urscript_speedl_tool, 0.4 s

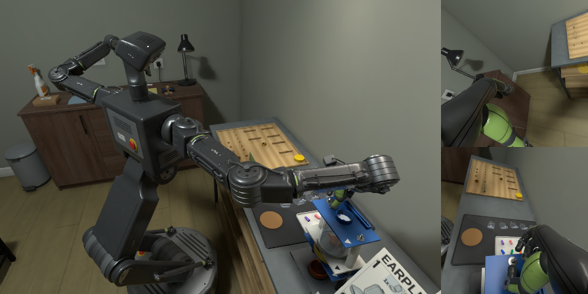R 313 561 548, -26 96 -1, 29 9 95, 15, tips 17 26 106, 17 69 108, 6 43 73, -10 40 64, -22 39 58. L -458 430 1394, 0 100 0, -67 0 -74, 96, tips 15 12 123, 21 -106 124, 4 -106 125, -13 -107 122, -28 -104 102. Base. Camera 815, -1 55 84, 100 3 0

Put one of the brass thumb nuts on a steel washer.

speedl(in_tool([0.014, -0.006, -0.053, 0.00, 0.00, 0.00]), a=5) # right
rq_move(217) # right
set_thumb([0.000, 0.000, 0.000]) # right
set_index([0.000, 0.000, 0.000]) # right
set_middle([0.000, 0.000, 0.003]) # right
set_ring([0.000, 0.000, 0.002]) # right
set_little([0.000, 0.000, 0.000]) # right
speedl(in_tool([0.000, 0.000, 0.000, 0.00, 0.00, 0.00]), a=5) # left
rq_move(0) # left
set_thumb([0.000, 0.000, 0.000]) # left
set_index([0.000, 0.000, 0.000]) # left
set_middle([0.000, 0.000, 0.000]) # left
set_ring([0.000, 0.000, 0.000]) # left
set_little([0.000, 0.000, 0.000]) # left
set_base([0.000, 0.000, 0.000])
